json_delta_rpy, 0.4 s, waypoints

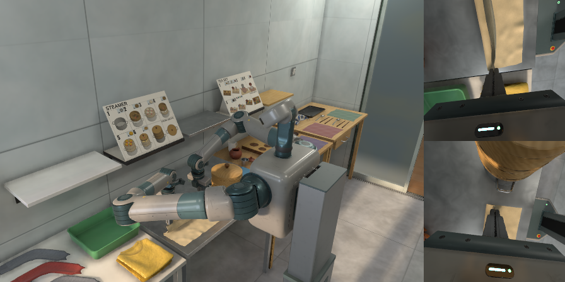R 557 -110 94, 0 -21 -98, -100 0 0, 2. L 558 143 93, 0 0 -100, -100 0 0, 2. Base. Camera -455 1052 1126, 58 -71 -40, -77 -64 1

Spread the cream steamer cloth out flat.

{"right": {"position": {"x": 57.2, "y": -0.3, "z": -7.3}, "rotation": {"roll": 3.3, "pitch": -0.3, "yaw": -0.1}, "grip": 0.03}, "left": {"position": {"x": 56.4, "y": -0.6, "z": -7.9}, "rotation": {"roll": 0.0, "pitch": -0.4, "yaw": -0.1}, "grip": 0.03}, "base": {"forward": 0.0, "left": 0.2, "turn_left": 0.0}}
